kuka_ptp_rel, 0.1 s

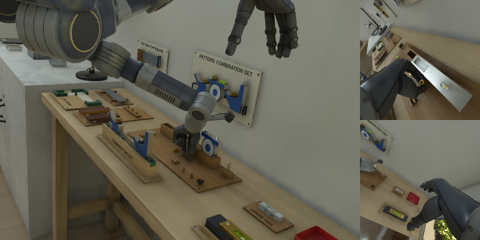R joints -27 107 55 109 -79 -113 -77, 411 -322 441, 0 0 -100, 100 0 0, 96, tips 15 -12 123, 21 106 124, 4 106 125, -13 107 122, -28 104 102. L joints -14 63 -80 29 35 -89 121, 589 51 16, 0 0 -100, -34 -94 0, 12, tips 15 -32 124, 24 -59 126, 6 -60 126, -10 -40 66, -21 -39 60. Torso joints 692. Base. Camera -96 -798 534, 56 75 -34, 82 -56 12

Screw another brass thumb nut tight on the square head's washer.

L: GRIP(0.0)
L: SET_thumb({thumb_x 1.0, thumb_y -4.1, thumb_z -0.8})
L: SET_index({index_x 0.0, index_y 1.4, index_z -1.0})
L: SET_middle({middle_x 0.0, middle_y 2.0, middle_z -1.7})
L: SET_ring({ring_x 0.0, ring_y -0.9, ring_z -1.6})
L: SET_little({little_x -0.2, little_y -0.1, little_z -2.1})
